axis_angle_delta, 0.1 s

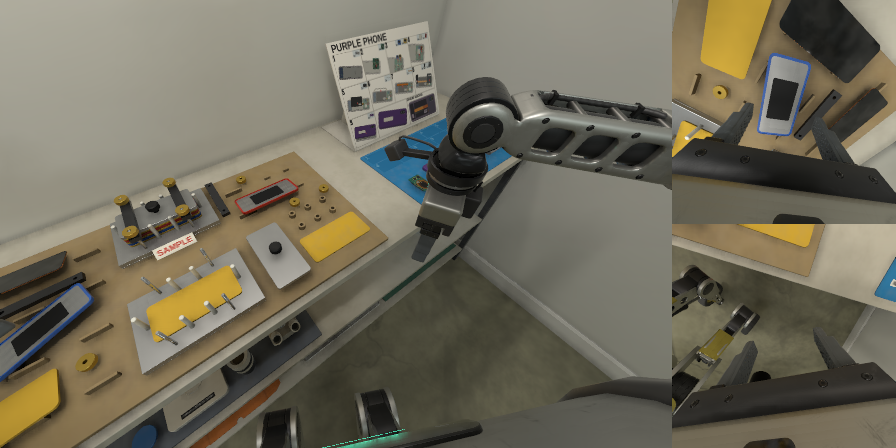R 350 -208 135, 1 -1 -100, 82 -57 1, 79. L 342 472 108, -1 0 -100, 66 75 -1, 82. Base. Head -10 50. Camera 116 -13 476, 63 -11 -77, -17 -99 0

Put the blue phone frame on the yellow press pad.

right rotation: -0.28 -0.94 -0.19 0.1
left position: 0.2 -0.1 -0.1; rotation: -0.98 0.18 -0.02 0.5
base: 0.0 0.0 0.0
